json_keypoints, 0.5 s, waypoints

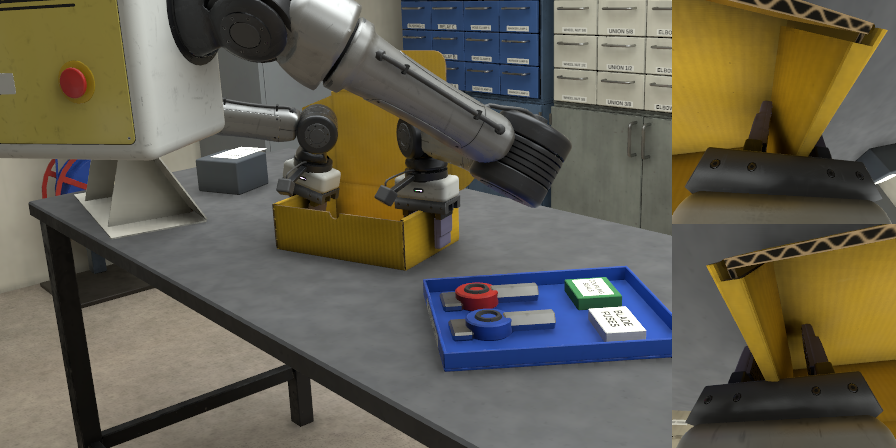R 463 -301 32, 0 1 -100, 23 97 1, 42. L 534 -49 34, 6 24 -97, 26 93 25, 30. Base. Camera -908 -695 484, 89 36 -28, 36 -93 -7
{"right": {"points": [462.2, -302.1, 152.3, 455.3, -331.3, 32.0, 469.8, -270.7, 32.6]}, "left": {"points": [526.7, -77.9, 150.1, 540.9, -25.6, 40.1, 528.1, -72.5, 27.6]}, "base": [0.0, 0.0, 0.000]}

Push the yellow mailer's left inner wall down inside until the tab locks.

{"right": {"points": [460.5, -301.5, 144.6, 453.7, -330.9, 24.4, 468.2, -270.4, 24.9]}, "left": {"points": [532.2, -52.2, 165.7, 540.1, -22.7, 45.6, 523.8, -82.9, 45.9]}}
